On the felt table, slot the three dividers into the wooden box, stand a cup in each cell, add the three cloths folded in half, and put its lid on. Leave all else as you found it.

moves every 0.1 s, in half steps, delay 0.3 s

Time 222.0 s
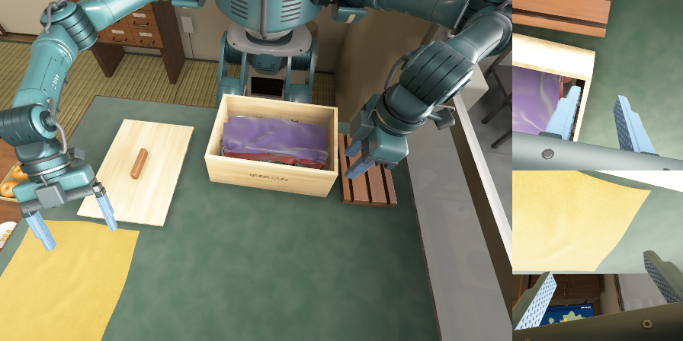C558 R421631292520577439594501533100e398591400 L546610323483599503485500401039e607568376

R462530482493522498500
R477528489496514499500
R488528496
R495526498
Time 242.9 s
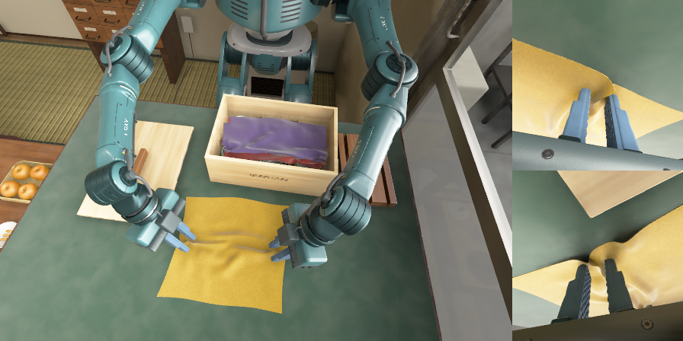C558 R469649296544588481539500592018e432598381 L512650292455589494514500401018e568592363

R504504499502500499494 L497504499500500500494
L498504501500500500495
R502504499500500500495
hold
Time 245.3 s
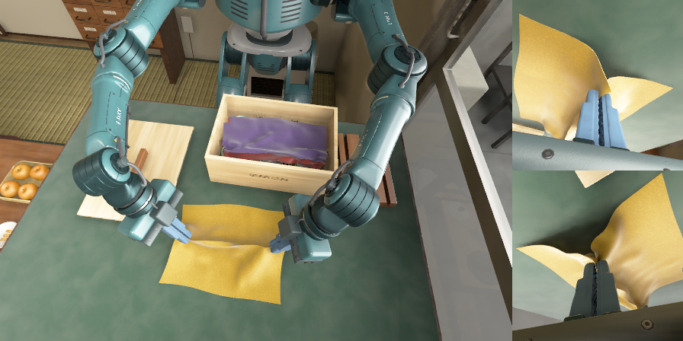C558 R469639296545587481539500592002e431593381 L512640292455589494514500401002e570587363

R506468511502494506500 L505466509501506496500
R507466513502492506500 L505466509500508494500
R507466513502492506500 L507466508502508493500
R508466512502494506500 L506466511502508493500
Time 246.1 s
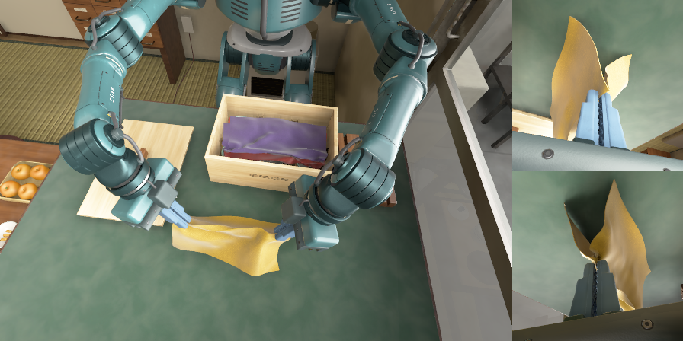C558 R471625300541590485533500594002e430586380 L513626295460592497506500400002e570579363

R510466516502494506500 L508468512500508494500
R512468515501494504500 L509468514500506494500
R512468515501496504500 L512468515501504496500
R512470515501496502500 L512468515501504496500
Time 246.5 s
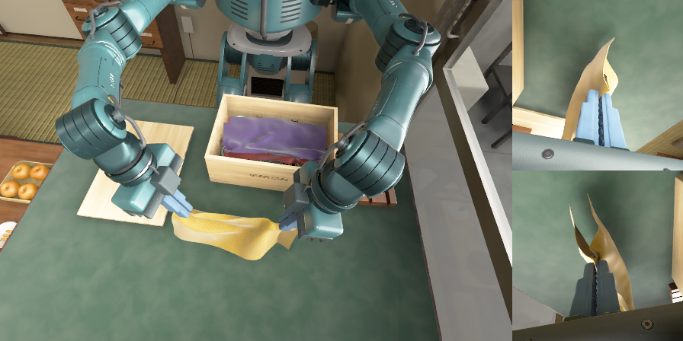C558 R473618302537592489528500596002e431581380 L515619297465594500500500400002e569575363

R512470517501496502500 L514470516500504494500
R512470517501496502500 L512470517500504494500e518474509
R512470517501496502500 L513470519500504494500
R515468518501496502500 L515470518501504496500
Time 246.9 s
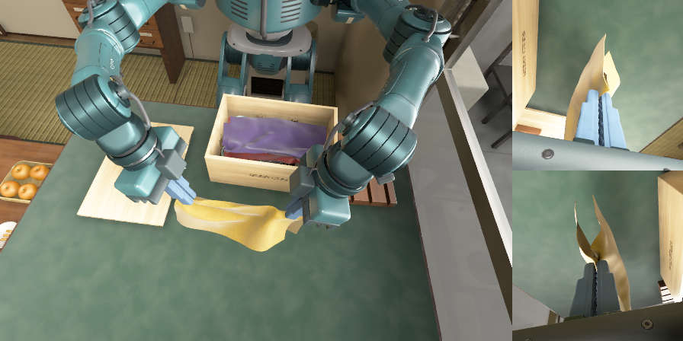C558 R475611306535593491525500597002e431578380 L517612300468595501496500400002e572571364

R514470516501496502500 L512472517501504496500
R514470516501496502500 L512470517500504494500
R513470519501496502500 L513470519500504494500
R513468519501496502500 L515470518500504494500
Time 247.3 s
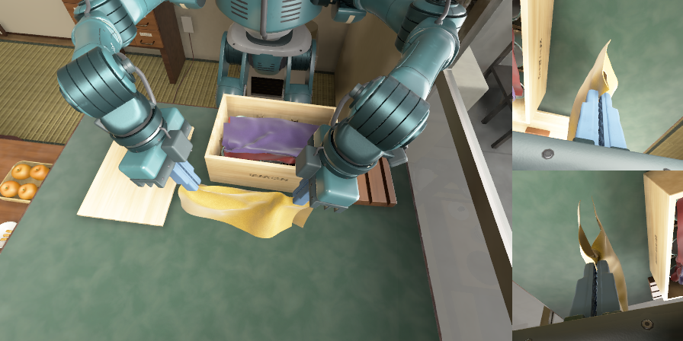C558 R478605309534594492522500598002e431575380 L520606303473596502493500400002e575566365

R512470517501496504500 L514470516500504494500
R514470516501496504500 L512470517500504494500
R515470518501496502500 L515468518500504494500
R515470518501496502500 L515470518501504496500
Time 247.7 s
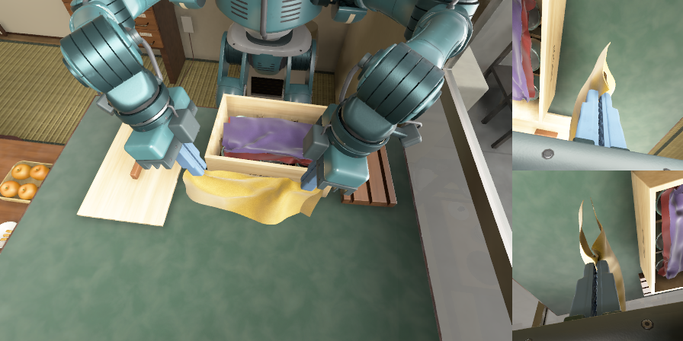C558 R481598313533594493519500598002e431572380 L523599307477597502490500400002e578562366

R512472515501496502500 L512472515499504496500
R508478512501496502500 L508480512501504496500
R505486509 L505486509
L502492506499502498500
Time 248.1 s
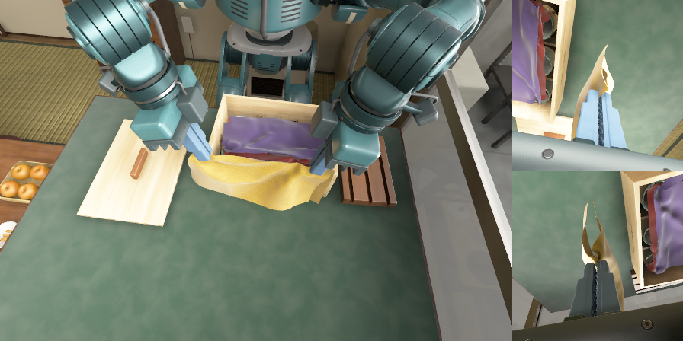C558 R484592317531595495517500599002e432569381 L526593311481598503488500401002e580558368

hold
R500498500
hold
hold
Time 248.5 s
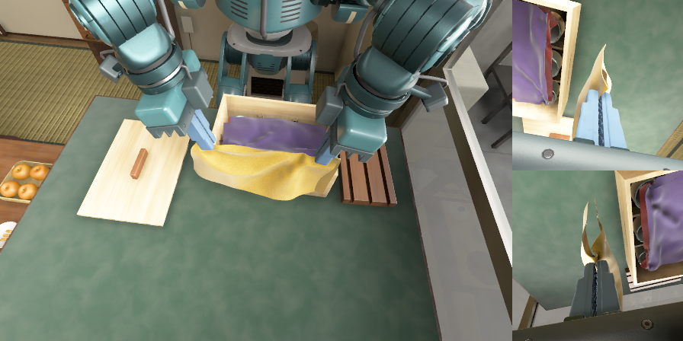C558 R485589318531595495515500599002e433567381 L527589313483598503485500401002e581557368

hold
hold
hold
hold
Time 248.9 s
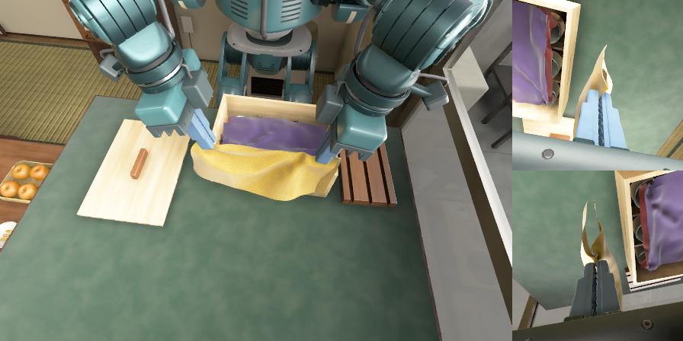C558 R485589318531595495515500599002e433566381 L527589313483599502485500401002e581557368

R502502506 L502500506
R503502514 L505500513502500499500
R506500523502500499500 L506500523501500497500
R508500533 L508500533503500497500
R510500539504500501500 L510500539503500497500
R510500541 L510500541503500497500
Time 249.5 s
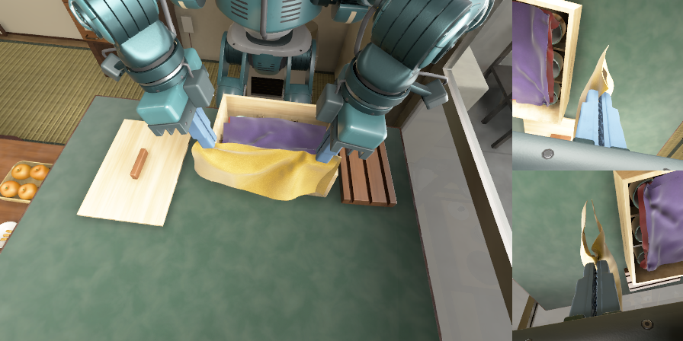C558 R485589320531595495515500599002e432567381 L527589314483599503485500401002e582557369

R510500541504498499500 L510500541503500497500
R508500542504500499500 L509500543503500497500
R510500541504500499500e476494511 L508500542503500497500
R510500541504500501500e477490512 L510500541505500496500
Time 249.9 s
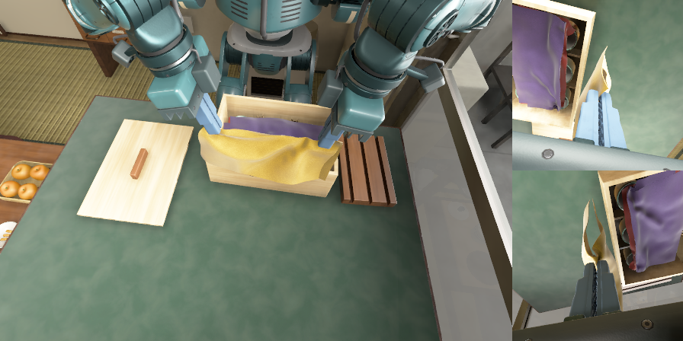C558 R487589327531595497515498599002e428569382 L529589321486599504486502401002e588556370

R510500541504500501500 L511500543505500496500
R510502541504500499500 L511500543502500495500
R511502543504500499500 L510500541502500495500
R509500543504500499500 L508500542503502497500
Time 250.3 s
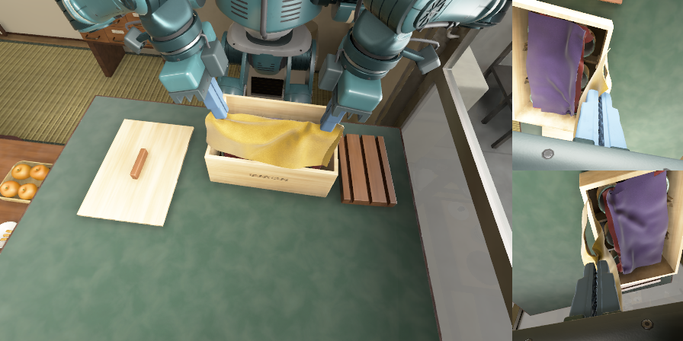C558 R489589336531595499515496599002e423568384 L531589330488599506486505401002e594556372

R510500541504498501500 L508500542503502497500
R510500539504498501500 L510502539503500497500
R509500537504500499500 L509502537505500496500
R508502533506500498500 L506502536508500497500
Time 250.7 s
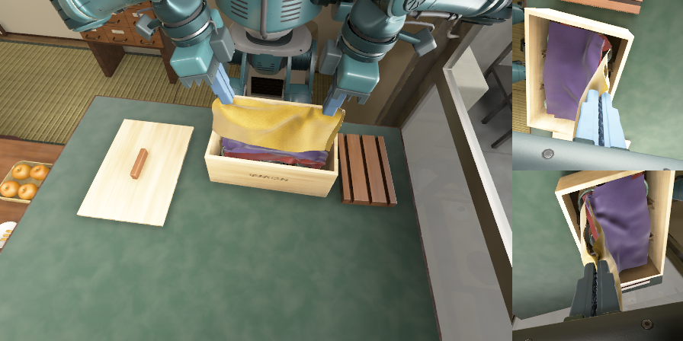C558 R491589345532595502515493599002e419569385 L533589339491599508486507401002e599556375

R506502534506500500500 L506500534506500498500
R506502534506500500500 L508502533506500498500e512494511
R508502533506500500500 L506502534506500498500
R507504532506500498500 L506502534508500497500
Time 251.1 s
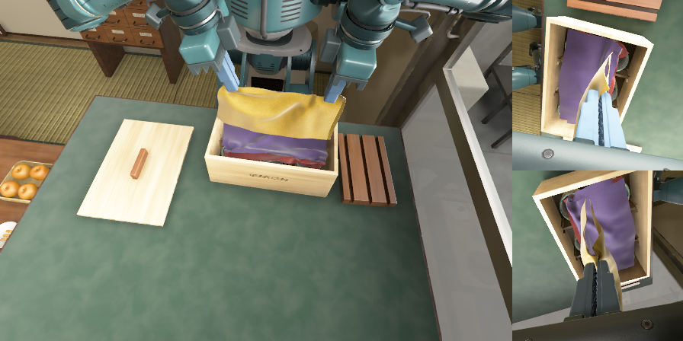C558 R493589353532595505514490598002e418570386 L535590347493599511486510402002e602556376

R507504532506500498500 L507502532507500495500
R506502534506500500500 L506504534506500498500
R506502534506500500500 L506504534506502498500
R505504532506500500500 L507504532506502498500
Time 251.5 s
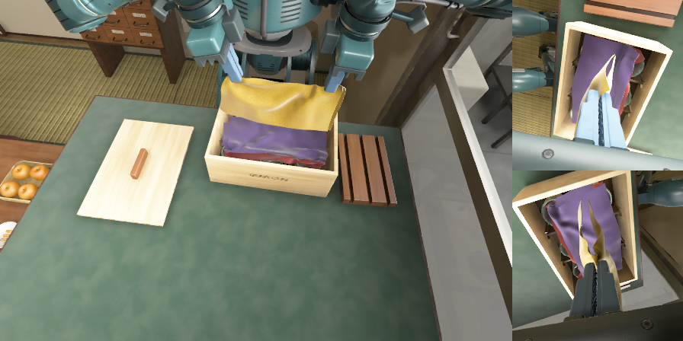C558 R495589360533594509515486598002e416571387 L536590354495599515486514402002e605556378

R506508530508500497500 L506506528506500498500
R505510526506500498500 L505510526506500498500
R505514520506500500500 L503516520506500498500
R502518512506498500500 L500518513506500498500
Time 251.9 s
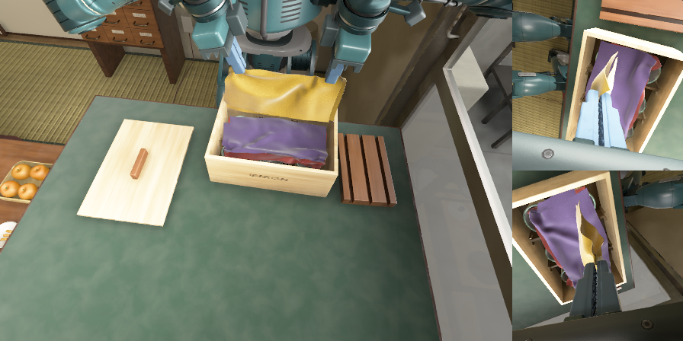C558 R496590367533594513515482597002e415572387 L538591361497598519486519403002e607556379

R501520508 L501518508
R500520506504500499500 L500520506504500501500
R500520506 L502520506504500501500
R501520504504500499500 L502520506504500499500
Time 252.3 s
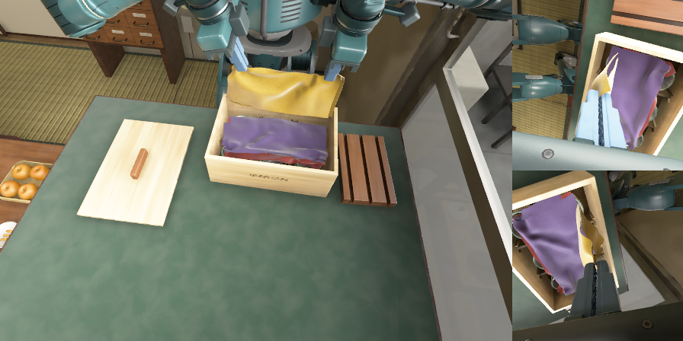C558 R497593371534593517514477596002e414574387 L538593366498597523486522404002e608557380

R502520506504500501500 L502520506504500499500
R500520506504500501500 L499520504504500499500
R501518504 L501518504
R501514502502500499500 L499514504502500499500
